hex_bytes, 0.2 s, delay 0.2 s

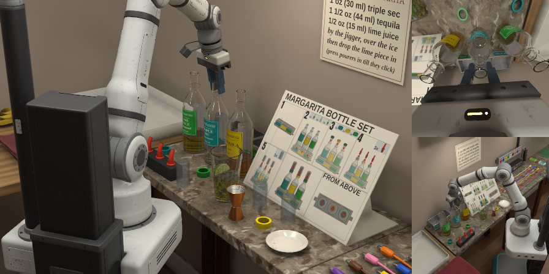R 34 619 1890, 14 98 10, -56 -1 83, 28. Base. Camera 865, 0 38 92, 100 0 0

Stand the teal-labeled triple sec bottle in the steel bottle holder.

7B2825725800800800FFF800800800
